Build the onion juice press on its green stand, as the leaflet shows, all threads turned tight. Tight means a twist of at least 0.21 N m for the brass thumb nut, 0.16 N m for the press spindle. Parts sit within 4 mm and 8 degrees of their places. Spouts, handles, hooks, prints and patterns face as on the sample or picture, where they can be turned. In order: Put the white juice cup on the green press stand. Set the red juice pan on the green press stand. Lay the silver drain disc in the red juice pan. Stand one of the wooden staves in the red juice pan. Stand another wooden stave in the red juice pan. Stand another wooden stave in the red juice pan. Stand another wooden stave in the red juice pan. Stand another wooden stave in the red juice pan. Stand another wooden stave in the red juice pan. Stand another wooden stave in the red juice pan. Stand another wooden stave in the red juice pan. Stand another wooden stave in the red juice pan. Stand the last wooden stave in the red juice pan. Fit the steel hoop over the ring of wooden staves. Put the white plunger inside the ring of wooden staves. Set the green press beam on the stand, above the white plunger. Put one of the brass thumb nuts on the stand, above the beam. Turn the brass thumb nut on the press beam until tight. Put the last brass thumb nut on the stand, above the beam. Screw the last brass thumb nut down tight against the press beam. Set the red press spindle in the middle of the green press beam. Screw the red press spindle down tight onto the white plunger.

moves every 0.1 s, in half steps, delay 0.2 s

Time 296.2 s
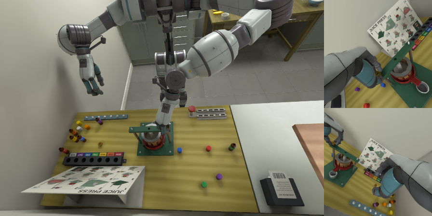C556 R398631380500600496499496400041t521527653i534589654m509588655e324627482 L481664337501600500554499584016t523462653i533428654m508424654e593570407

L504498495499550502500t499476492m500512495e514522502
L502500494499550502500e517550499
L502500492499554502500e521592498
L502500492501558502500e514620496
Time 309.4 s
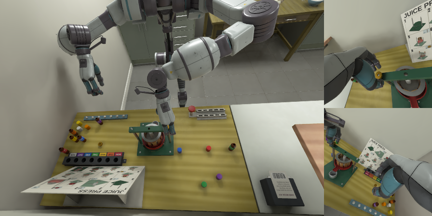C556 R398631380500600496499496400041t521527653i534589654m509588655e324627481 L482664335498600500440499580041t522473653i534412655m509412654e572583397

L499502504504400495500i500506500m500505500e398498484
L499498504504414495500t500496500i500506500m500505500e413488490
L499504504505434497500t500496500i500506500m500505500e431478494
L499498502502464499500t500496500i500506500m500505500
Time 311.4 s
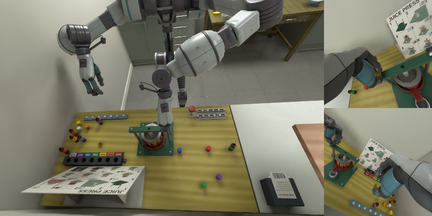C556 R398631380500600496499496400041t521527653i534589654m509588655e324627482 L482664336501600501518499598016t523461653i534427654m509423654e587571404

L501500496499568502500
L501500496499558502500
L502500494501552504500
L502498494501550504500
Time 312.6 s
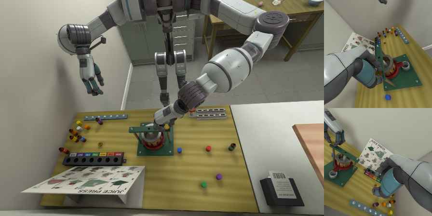C556 R398631380500600496499496400041t521527653i534589654m509588655e324627482 L482664336500600500600500505018t524463653i535426655m509423654e595601405

L501502496502492501500t498500500i500500499m500499500
L501500496500462500500t498500500i500499500m500498500
L501500498500444500500t498504500i500496499m500495500e533464516
L500498500500440500500t498508500i500488500m500492500e531442516
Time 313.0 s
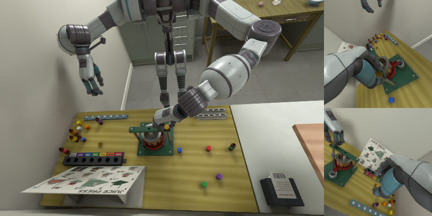C556 R398631380500600496499496400041t521527653i534589654m509588655e324627482 L482665336500600500600500508022t524465653i534424655m509422654e595602406

L500498500499440502500t498509500i500485499m500492500e522434511
L498500501501440502500t499505500i499489500
L498500501501442502500t499501500i499497500m500497500e503436505
L500498500500444500500i500502500
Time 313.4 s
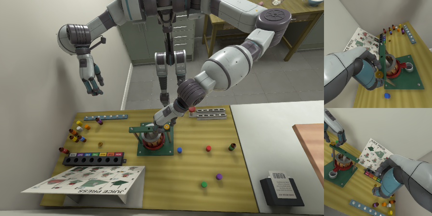C556 R398631380500600496499496400041t521527653i534589654m509588655e324627482 L482664336500600501587500550042t522473653i534410654m509413654e599590408

L500498500501444498500i500502500
L499504502501442498500e485480493
L500500500498436499500
L499498498498430499500e471492487
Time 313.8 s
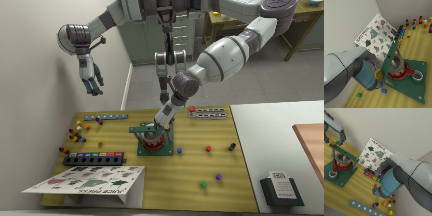C556 R398631380500600496499496400041t521527653i534589654m509588655e324627482 L482665336500600501563499578041t521473653i534411654m509411654e597581408

L498500499500420500500
L498500499501408498500e434496470
L498504499502400499500
L498502499501396496500e402502464
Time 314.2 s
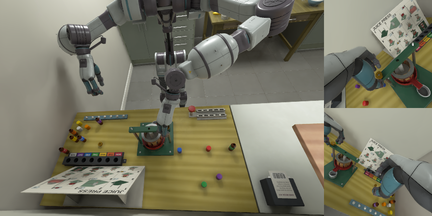C556 R398631380500600496499496400041t521527653i534589654m509588655e324627482 L482664336498600501513500599041t521473653i534411654m509411654e589580404

L500502500501396496500
L498498501501396496500e394512470
L499504504503396497500t500497500i500502500m500503500
L499502504503396497500t500496500i500504500m500505500e396508479
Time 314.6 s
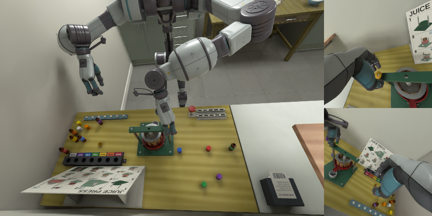C556 R398631380500600496499496400041t521527653i534589654m509588655e324627481 L482664335498600500434499575041t521473653i534411654m509411654e570582397

L499502502505404497500t500496500e406500486
L499498502505420497500t500496500i500504500m500505500e421490491
L499502504505448497500t500497500i500503500m500505500e445488496
L499500502503476497500t500497500i500503500m500505500
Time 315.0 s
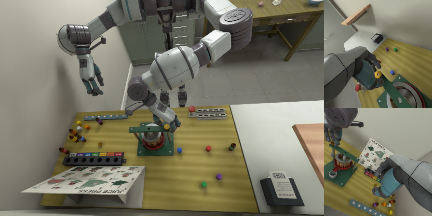C556 R398631379500600496499496400041t521527653i534589654m509588655e324627481 L482664335498600499402498522033t521469653i534415654m509416654e552583394

Lt500496500i500504500m500505500
Lm500505500
Lt500496500i500504500m500499500
L499500502500504500500t500501500i500504500
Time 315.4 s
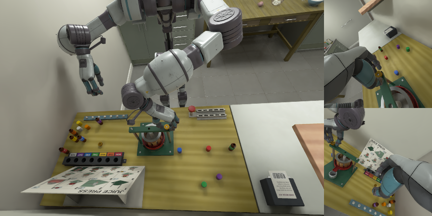C556 R398631380500600496499496400041t521527653i534589654m509588655e324627482 L482664336500600500400500505024t522465653i534419654m509422655e548582393

L498502501500524500500
L500500500500548500500i500504500e532476505
L502498501500574500500t500495499i500501500m500503499
L500496500499594502500t501484496i499505498m500507497e573462516
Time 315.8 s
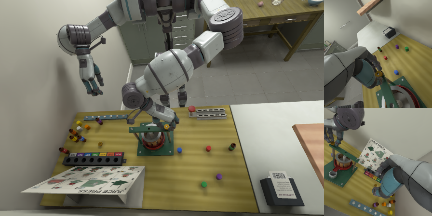C556 R398631379500600496499496400041t521527653i534589654m509588655e324627482 L482665336500600501401500517024t522465653i534423654m509420655e551580394

L499500502499602502500t502476493i498509497m500511496
L500500500498604501500t502475491i498510496m500512495e595472525
L502500499498604501500t501476492m499513495
L502500499499604502500e603490531
